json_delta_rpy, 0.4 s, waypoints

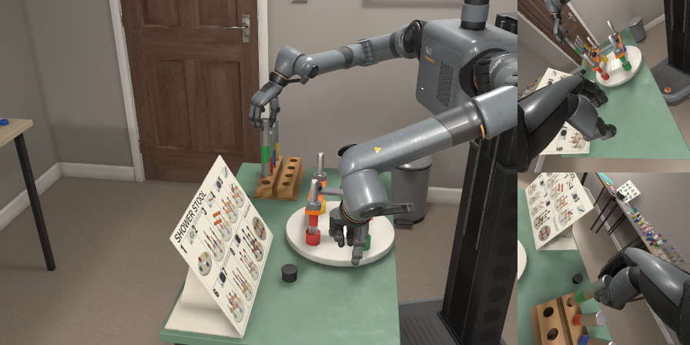R 559 -272 257, 0 -1 -100, 93 36 0, 20, tips 17 28 123, 25 65 124, 6 64 124, -13 40 60. L 480 401 232, 0 0 -100, -1 100 0, 49, tips 17 -14 124, 26 -79 125, 6 -80 124, -13 -41 67. Base. Camera 800 1314 916, -12 -88 -46, -99 15 -3

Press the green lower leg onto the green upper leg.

{"right": {"position": {"x": -14.6, "y": 28.2, "z": 92.1}, "rotation": {"roll": 0.5, "pitch": -0.1, "yaw": 9.2}, "grip": 0.05, "thumb": {"thumb_x": 4.0, "thumb_y": 32.0, "thumb_z": -13.0}, "index": {"index_x": -1.0, "index_y": -18.0, "index_z": -6.0}, "middle": {"middle_x": 0.0, "middle_y": -15.0, "middle_z": -7.0}, "ring": {"ring_x": 0.0, "ring_y": 1.0, "ring_z": -2.0}}, "left": {"position": {"x": -0.1, "y": 0.1, "z": 0.0}, "thumb": {"thumb_x": 0.3, "thumb_y": -0.3, "thumb_z": -0.1}, "index": {"index_x": -0.1, "index_y": 0.3, "index_z": 0.0}, "middle": {"middle_x": 0.0, "middle_y": -0.1, "middle_z": 0.0}, "ring": {"ring_x": -0.3, "ring_y": 0.2, "ring_z": -0.3}}}
